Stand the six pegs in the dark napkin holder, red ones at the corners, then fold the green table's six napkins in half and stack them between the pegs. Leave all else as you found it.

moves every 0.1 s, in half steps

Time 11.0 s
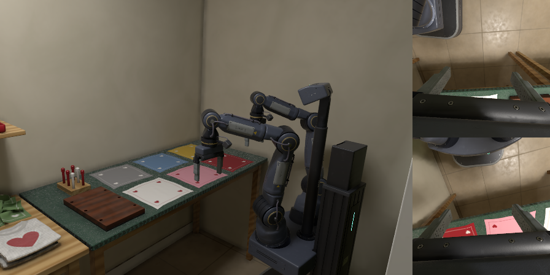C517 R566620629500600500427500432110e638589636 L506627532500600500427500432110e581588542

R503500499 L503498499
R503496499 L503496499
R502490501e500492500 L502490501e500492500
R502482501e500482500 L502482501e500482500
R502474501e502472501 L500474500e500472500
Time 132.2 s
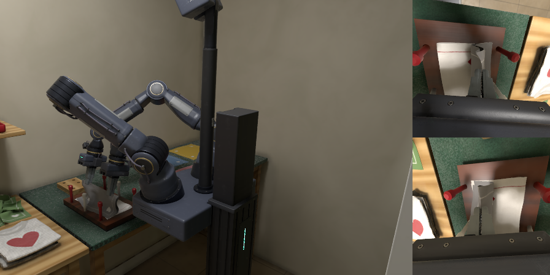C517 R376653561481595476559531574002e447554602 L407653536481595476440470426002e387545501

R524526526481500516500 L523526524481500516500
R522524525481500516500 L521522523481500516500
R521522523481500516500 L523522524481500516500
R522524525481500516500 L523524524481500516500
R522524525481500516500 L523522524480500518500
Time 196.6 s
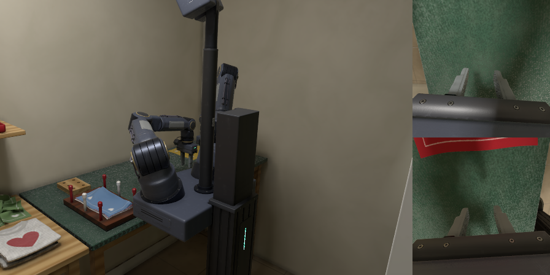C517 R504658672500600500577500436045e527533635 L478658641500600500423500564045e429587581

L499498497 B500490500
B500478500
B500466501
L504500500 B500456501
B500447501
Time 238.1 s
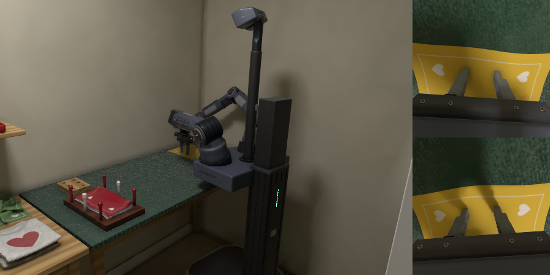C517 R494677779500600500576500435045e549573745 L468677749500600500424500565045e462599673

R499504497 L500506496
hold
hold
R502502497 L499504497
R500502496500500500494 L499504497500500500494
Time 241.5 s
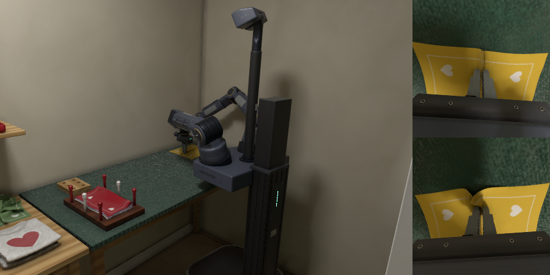C517 R494677779500600500576500435006e549573745 L468677749500600500424500565003e462599673

hold
L500506496
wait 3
L500504496
hold
L500506496
hold
R501502498
L500504496
R501504498500500500495
hold
L500506496
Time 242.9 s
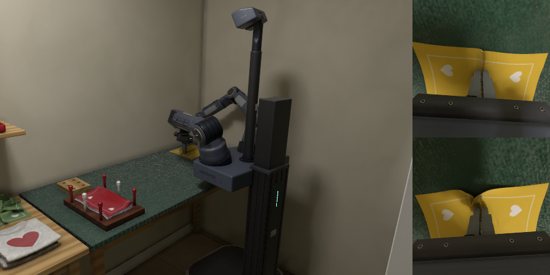C517 R494677779500600500576500435002e549573745 L468677749500600500424500565002e462599673

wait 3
L500504496
hold
hold
R499496497 L500496496
R499486497 L500486496
R499470497 L502470497
R502456497 L502458497
R502448497 L502450497
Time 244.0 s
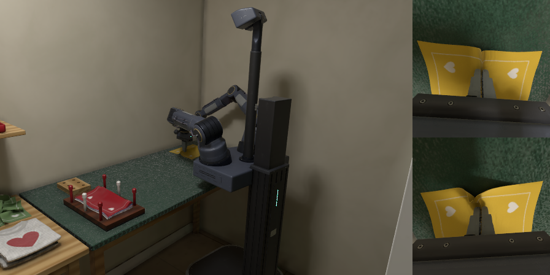C517 R494672779500600500576500435002e550570744 L468672749500600500424500565002e461596672

R499444497 L499446497
R499442497 L499444497500498500500
R498444496 L500444496
R500442493 L500442493
R499440490 L499440490
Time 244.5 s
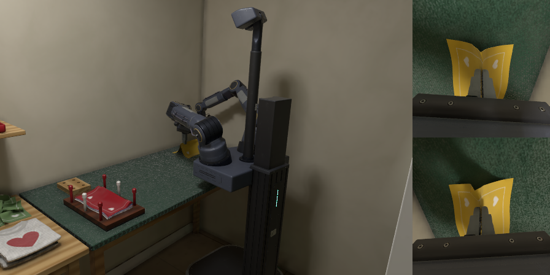C517 R494658779500600500576500435002e553562741 L468658748500600500424500565002e460587671

R498438487 L499438486e490472489
R495434481500498500500 L499434478500498500500e483470482
R490432466500492500500 L497432458499494502500
R487430449500486500500 L497428440500488500500
R480430436501484498500 L501430423500484500500
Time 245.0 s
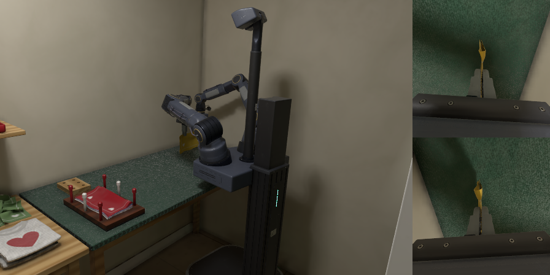C517 R492642772500600500579500439002e555551737 L468641741499600500421500562002e454576664

R479428428501482498500 L501428414498480499500
R477436427500478500500 L503436411498478499500e458446432
R474446428500472500500 L504446409498474499500e461452426
R469464432500468500500 L508464411498468499500e468458431
R464478433500464500500 L510476412498464499500
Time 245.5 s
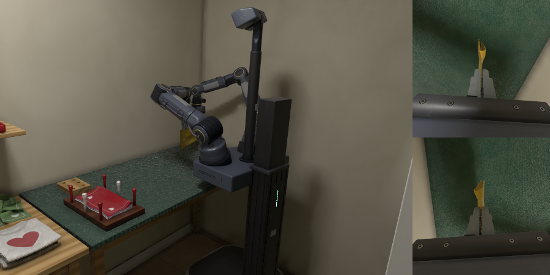C517 R486627754500600501590500457002e555542729 L469627719499600500410499543002e443561645

R463484435500464500500 L512484416498462499500
R462488432498462499500 L515488415500460500500
R461488429500460500500 L515488418500460500500
R461488429500460500500 L514486420500460500500e493466435
R461486426500460500500 L514486420498460499500
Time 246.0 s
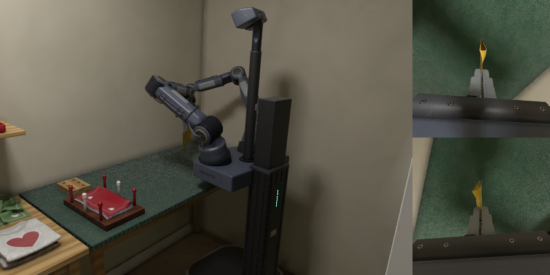C517 R476624737500600501599500490002e550541726 L472623698499600500401499510002e440550628

R462488425499462502500 L514488424498462499500
R459486421499460502500 L516486425498460499500
R462488420500460500500 L516486428500460500500
R460488419500460500500 L515486430500460500500
R462488420500462500500 L514488431500462500500e520464437
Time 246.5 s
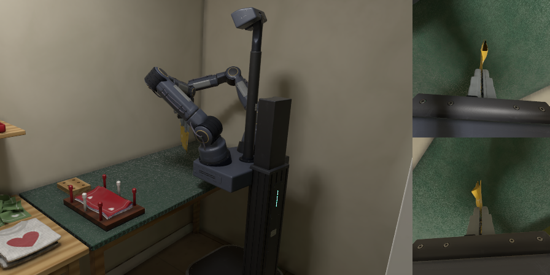C517 R467621720500600501598500521002e541541721 L475621681499600500402499479002e444539611

R463488419500462500500 L514488436500462500500
R464488414500462500500 L514486436500462500500
R464488410500460500500e456514475 L514486436498460499500
R466486411500462500500 L512486439498462499500
R472488424499468502500 L510490450500466500500
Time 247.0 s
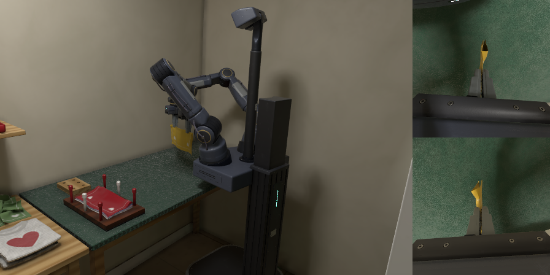C517 R456618696501600501583499556002e530544714 L478617663500600500417499444002e454529595

R478490437499472502500 L509490459500472500500
R486494454499480502500 L509492470500480500500
R489496468500486500500 L505494480498486499500
R496496483
L502498497
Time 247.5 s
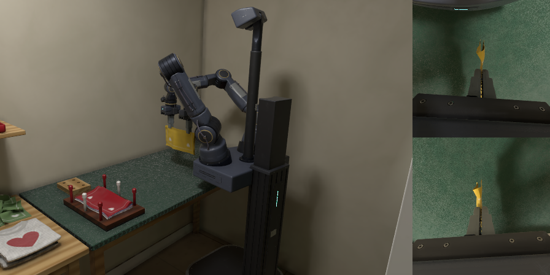C517 R452617685500600500573500569002e525545709 L479616656500600499428500431002e463524588

R503498499
hold
hold
hold
R503500502 L504500500
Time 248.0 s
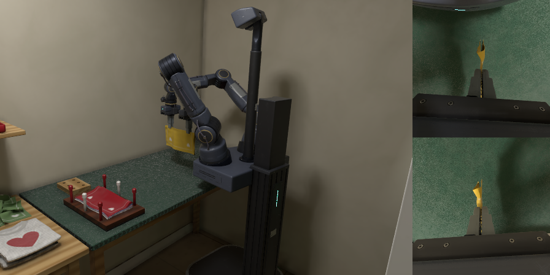C517 R452616685500600500573500568002e525545709 L479616656500600499427499431002e463524588

L506500501502500501500
hold
hold
hold
hold
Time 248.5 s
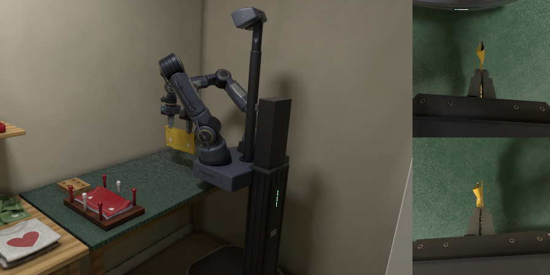C517 R452617685500600500573500568002e525545709 L480616656500600500427500431002e463524588

hold
hold
hold
hold
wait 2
B500501500
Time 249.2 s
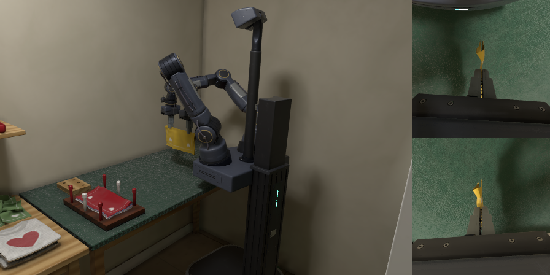C517 R452617685500600500573500568002e525545709 L480616656500600500427500431002e463524588

B499506501
B497515503
R501498498 B494525505
B492534506
B490543508
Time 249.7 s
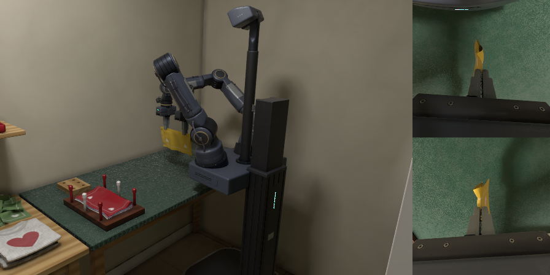C517 R445617674500600500572500569002e519545701 L473616646499600500428499430002e458524579

B489550509
B487558511
B486563512
B485568513
B484571513
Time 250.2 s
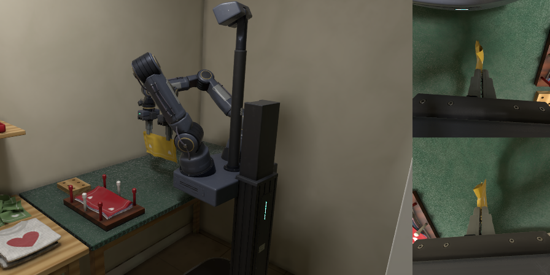C517 R425617643500600500569500572002e499545675 L454616616500600500431500427002e443524550

B484571514
B484571514
B484571514
B485567512
B486564512
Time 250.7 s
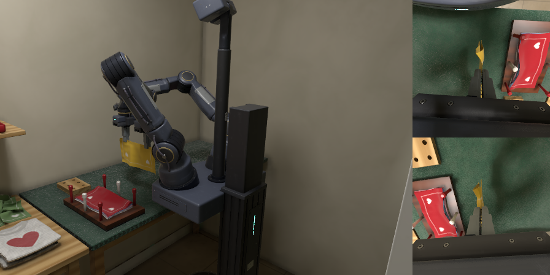C517 R404617606500600500566500576002e476545641 L435616580500600500435500424002e427524514

B487558511
B488551510
B490545508
B492536507
L503498502 B494527505
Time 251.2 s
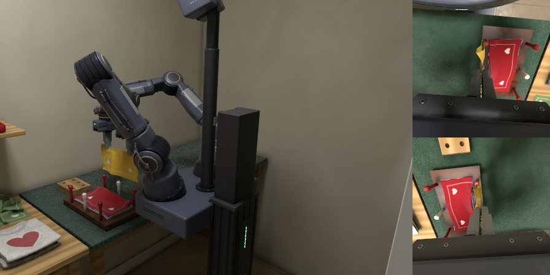C517 R391617581500600500563499578002e461545617 L423616557500600500437500422002e416524488

B497517503
hold
hold
hold
hold
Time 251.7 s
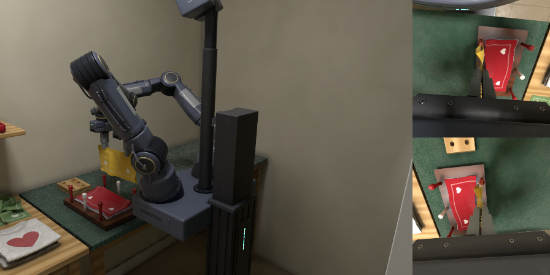C517 R390617579500600500563500578002e459545613 L421616555500600500437500422002e414524484

R500498496502498501500
hold
hold
hold
hold
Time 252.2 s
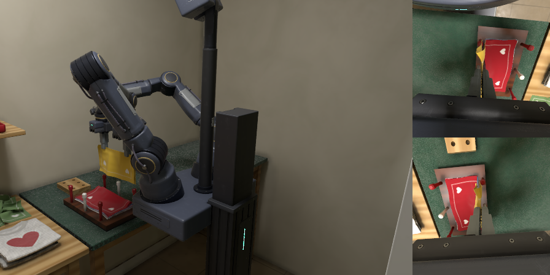C517 R389617579500600501562499578002e459545613 L421616554500600500438500422002e414524484

hold
hold
hold
hold
hold
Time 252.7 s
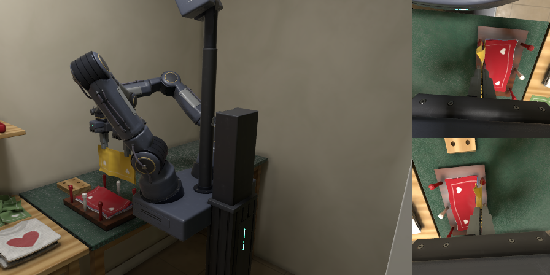C517 R389617579500600501562499578002e459545613 L421616554500600500438500422002e414524484

hold
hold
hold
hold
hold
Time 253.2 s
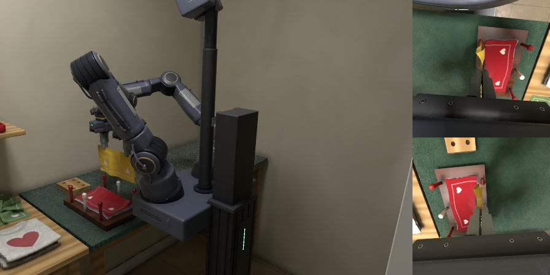C517 R389617579500600501562499578002e459545613 L421616554500600500438500422002e414524484

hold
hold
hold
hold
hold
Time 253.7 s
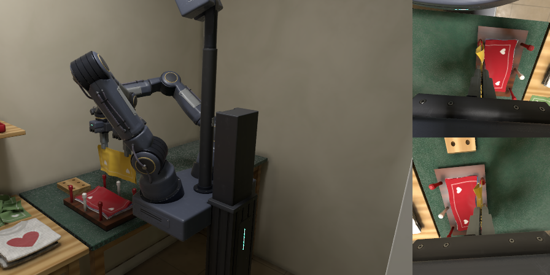C517 R389617579500600501562499578002e459545613 L421616554500600500438500422002e414524484

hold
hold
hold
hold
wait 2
R495498490 L495500490
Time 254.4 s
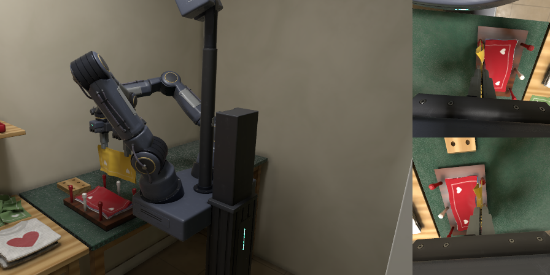C517 R389617579500600501562499578002e459545613 L421616554500600500438500422002e414524484

R486498477 L484500476
R472500462 L472500462
R464500452 L464500452
R457502443 L457502441
R455502439499500502500 L453504436
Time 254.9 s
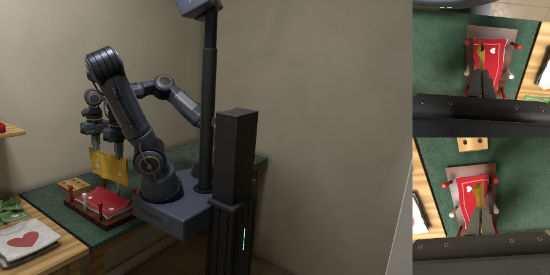C517 R383617571500600501562499578002e451549604 L415616546500600500437500422002e430519479

R458510446 L457510443
R464520455 L464520452
R475534468 L476534466
R481544477 L484544476
R487546483 L487546483
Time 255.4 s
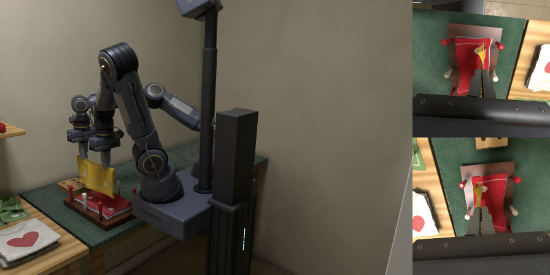C517 R374622559500600500562500578002e443558593 L405622534500600500438500422002e435517479

R489546484 L489546484
R489542484 L490542482e443526479
R489538484 L492538483
R491532485 L491532485
R491526488 L492526486
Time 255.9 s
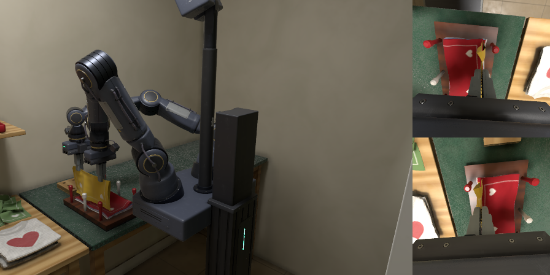C517 R370635554500600500562500578002e440565588 L401635529500600500438500422002e421523474

R496516491 L495516490
R497512493 L499512494
hold
L503500499
hold
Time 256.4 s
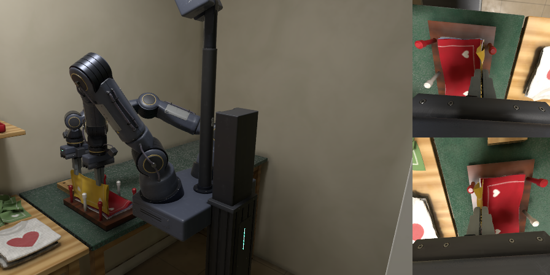C517 R368637552500600500562500578002e438567586 L400637527500600500437500422002e419525474

hold
hold
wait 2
R503506499 L503506499
R504514500 L503514499
R507522504496500502500 L505522503497498501500
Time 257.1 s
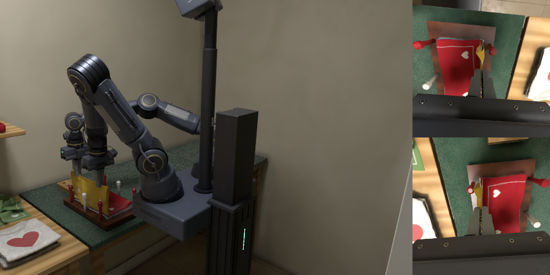C517 R368639552500600500562500578002e438568586 L400639527500600500438500422002e417526474

R508524510492500505500 L509524508492498505500
R514526516488500509500 L515526514488500509500
R517526518485500512500 L517526518485500512500
R520524521482500515500 L520526521483500513500
R521522523482498515500e523496577 L521524523482500515500
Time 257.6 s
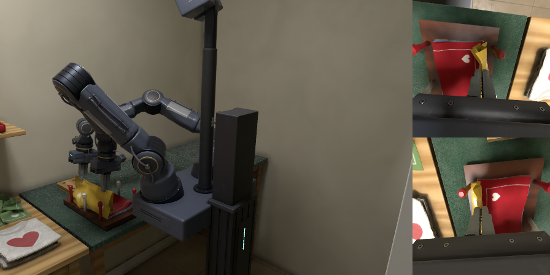C517 R371646556492599490562513577002e441565599 L403646531493599490438487422002e402533482

R522522525482500515500 L523522524481500516500
R522520525482500515500 L523522524483500516500
R522522525481500516500 L522522525482500515500
R520520524481500516500 L521520523482498515500e459546597
R522522525482500515500 L523520524481500516500
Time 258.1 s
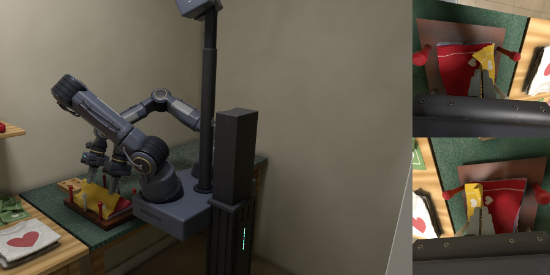C517 R377652563478593472558536573002e448565618 L408652538479594472442465426002e389543505

R520520524482500515500 L523520524481500516500
R521518523481500516500 L523520524481500516500
R522518525480500518500 L522518525481500516500
R522518525478500517500 L522516525478500517500
R522518525477500519500 L523516524477500519500
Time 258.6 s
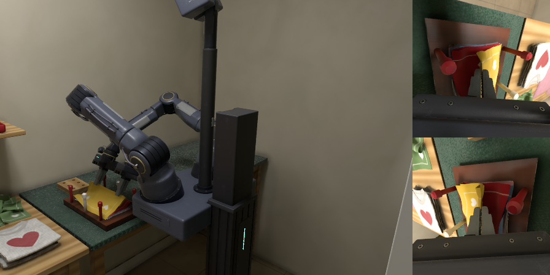C517 R382658569466583456552556565002e457571633 L413657544466583456449444435002e388554532

R520514521477500519500 L521514520477500519500
R516510517480500518500 L517510515481500516500e524542576
R511506509484500514500 L513508510484500511500
R507504507489500510500 L507506507488500509500
hold
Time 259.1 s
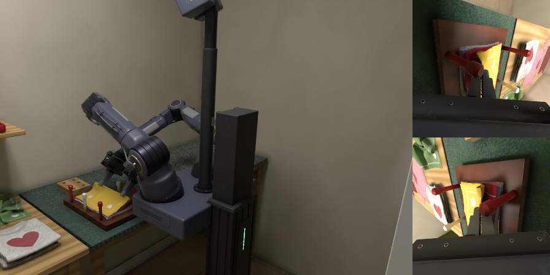C517 R385660573456571445544570556002e466582646 L416660548456571444456429445002e393563551

R502500501497500501500
hold
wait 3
R501498498
R500498496
hold
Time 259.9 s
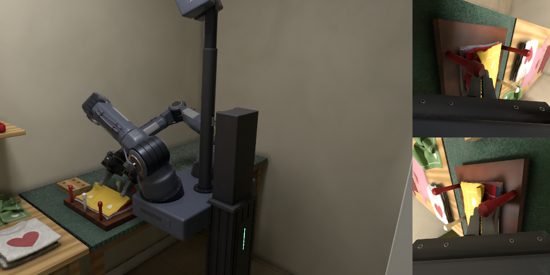C517 R385660572456571444544571555002e467584647 L416660548457571444456429444002e394564551

hold
hold
R498496496504500498500 L499496494504500498500
R495492492509500494500 L495492490509500494500
R491486488515500491500 L491488485513500490500
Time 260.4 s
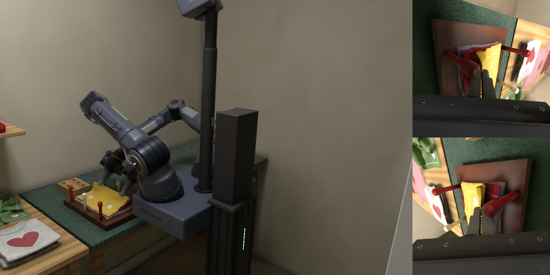C517 R384659572459574447546567558002e465581645 L415659547459574447454433442002e393562548

R489484484520500487500 L488486481518500485500
R485482479521500485500 L486482477521500485500
R481480477522502483500 L482478475522500483500
R481478477522502483500 L482478475519500484500e481458394
R481476477521500485500 L482478475519500484500
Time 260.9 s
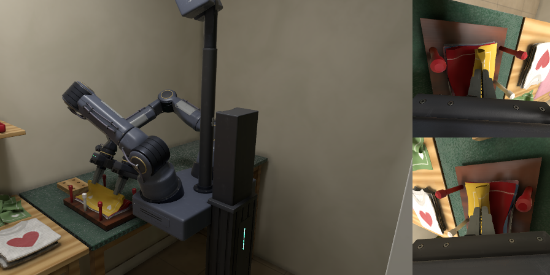C517 R379654566470588462555548568002e455568630 L411654541470588462445452432002e387551526

R482476475518500485500 L484478476518500485500
R483476478518500485500 L484478476518500485500
R484478476521500485500 L484478476519500484500
R484476476520500487500 L482476475519500484500
R482474475518500485500 L482474475519500484500
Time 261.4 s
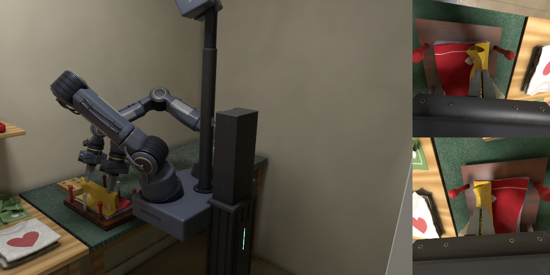C517 R374649560482596478560529575002e447564614 L406649535483596478440472425002e391540499

R485476479518500485500 L485476479518500485500
R485474479518500485500 L485474479517498487500
R485474479517500487500 L486472477516498486500
R485470479516500489500 L487470480515500488500
R485470482515500491500 L487470483515500488500
